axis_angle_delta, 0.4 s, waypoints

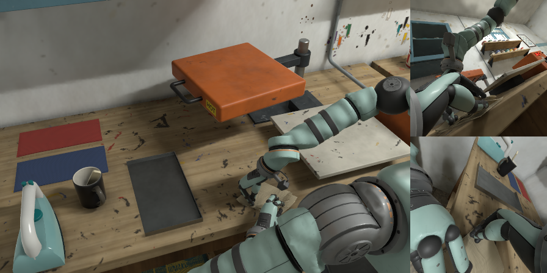R 402 198 16, -9 -15 -98, 49 85 -17, 0, tips 11 44 103, 19 40 105, 3 39 105. L 352 138 22, 52 -70 -48, -53 18 -83, 6, tips 13 -30 105, 18 -47 106, 3 -50 106. Camera -271 556 832, 75 -24 -61, -32 -95 -1

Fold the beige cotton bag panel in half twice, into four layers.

right position: 0.0 0.0 -0.1; thumb: 0.1 0.6 -0.1; index: -0.2 -0.7 -0.2; middle: 0.1 -0.2 -0.1
left position: -1.1 0.8 0.0; rotation: 0.70 -0.71 0.01 4.4; gripper: 1.2; thumb: 0.0 0.3 0.0; index: 0.0 -0.5 -0.1; middle: 0.0 -0.3 0.0
